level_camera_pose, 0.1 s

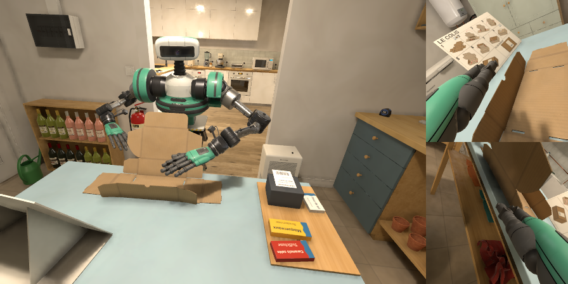R -478 499 952, 9 99 -10, 69 -13 -72, 30, tips 56 104 75, 27 143 97, 4 153 102, -18 145 97, -40 123 85. L -88 440 638, -38 92 -2, 80 34 49, 29, tips 56 -104 74, 26 -144 97, 4 -152 104, -18 -145 97, -40 -123 85. Base. Camera 1341, 2 43 90, 100 -4 0
R380625488509599490569487428030t500500500i500500500m500500500r500500500l500500500 L478610410462592498580534549029t500500500i500500500m500500500r500500500l500500500 B500500500

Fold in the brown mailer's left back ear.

R381625488509599491569487428029 L473609406454589496570539560028m500499498
